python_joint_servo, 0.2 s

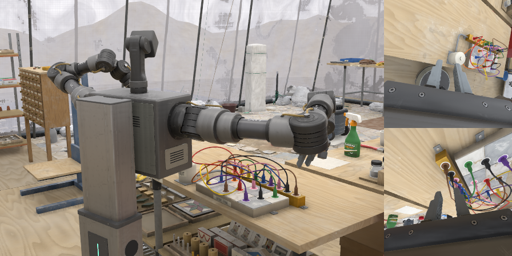R joints 66 92 -53 115 -74 24 61, 401 -476 179, 28 45 -85, -85 52 -1, 24. L joints 147 74 -106 141 -64 26 -18, 387 292 322, 37 -47 -80, -26 -88 39, 24. Torso joints 733. Base. Camera -1069 -1179 659, 75 63 -21, 64 -77 -2
right.servo_j([1.157, 1.611, -0.919, 2.006, -1.288, 0.419, 1.066])
right.gripper.move(0.024)
left.servo_j([2.561, 1.285, -1.852, 2.458, -1.122, 0.455, -0.312])
left.gripper.move(0.024)
torso.move(0.733)
base.move(0.000, 0.000, 0.000)

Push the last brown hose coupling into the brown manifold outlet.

right.servo_j([1.198, 1.597, -0.861, 2.003, -1.378, 0.453, 1.081])
left.servo_j([2.562, 1.284, -1.851, 2.459, -1.122, 0.454, -0.310])
